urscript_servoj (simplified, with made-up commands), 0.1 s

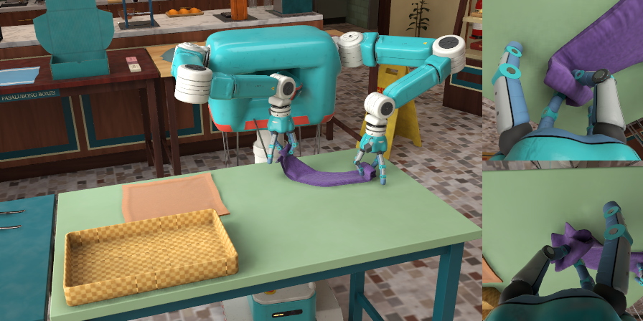R joints 94 25 -85 124 86 -79 67, 263 -21 831, 0 0 -100, 64 77 0, 1, tips 0 8 118, 76 0 122, 0 22 121, -76 0 122. L joints 77 69 -92 129 -103 62 -3, 352 238 773, 1 -10 -100, 17 -98 10, 2, tips 0 25 121, 75 0 122, 0 9 118, -79 0 120. Torso joints 359. Base. Camera 1787 -373 1487, -91 13 -40, 16 99 -4
right: servoj([1.6329, 0.4448, -1.4775, 2.1632, 1.4943, -1.3773, 1.1729])
right: rq_move(253)
right: set_thumb([0.000, 0.008, 0.118])
right: set_index([0.076, 0.000, 0.122])
right: set_middle([0.000, 0.022, 0.121])
right: set_ring([-0.076, 0.000, 0.122])
left: servoj([1.3521, 1.2107, -1.6056, 2.2439, -1.7902, 1.0904, -0.0480])
left: rq_move(250)
left: set_thumb([0.000, 0.025, 0.121])
left: set_index([0.075, 0.000, 0.122])
left: set_middle([0.000, 0.009, 0.118])
left: set_ring([-0.079, 0.000, 0.120])
set_torso([0.359])
set_base([0.000, 0.000, 0.0000])

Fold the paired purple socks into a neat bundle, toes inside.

right: servoj([1.6751, 0.3854, -1.4350, 2.0351, 1.5613, -1.3976, 0.9756])
right: rq_move(255)
right: set_thumb([0.000, 0.024, 0.104])
right: set_middle([0.000, -0.008, 0.102])
left: servoj([1.3263, 1.2515, -1.5928, 2.2553, -1.7896, 1.0272, -0.0917])
left: rq_move(255)
left: set_thumb([0.000, 0.001, 0.109])
left: set_middle([0.000, 0.032, 0.094])
left: set_ring([-0.076, 0.000, 0.122])
set_base([0.000, 0.000, -0.0005])
